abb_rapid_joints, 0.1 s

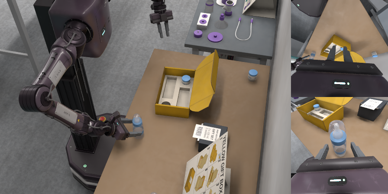R joints 67 97 -141 119 25 15 -133, 312 -287 74, 64 55 -53, 65 -76 0, 73. L joints 84 96 -96 136 -54 3 69, 357 244 196, 24 -42 -88, 85 52 -2, 24. Torso joints 793. Base. Camera 662 -1289 1456, -18 64 -74, 98 21 -6
T_ROB_R: MoveAbsJ [67.1,97.2,-141.0,118.8,25.5,15.0,-132.9], vmax, fine, tool0;
T_ROB_R: g_MoveTo 73.5;
T_ROB_L: MoveAbsJ [83.7,96.2,-95.9,135.5,-54.2,3.1,69.1], vmax, fine, tool0;
T_ROB_L: g_MoveTo 23.9;
Set_torso [792.9];
Set_base [0.0,0.0,0.0];

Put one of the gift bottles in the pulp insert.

T_ROB_R: MoveAbsJ [66.3,94.1,-141.1,118.1,27.8,13.1,-131.8], vmax, fine, tool0;
T_ROB_L: MoveAbsJ [83.7,96.3,-95.9,135.6,-54.3,3.1,69.1], vmax, fine, tool0;
Set_base [0.1,0.0,0.0];
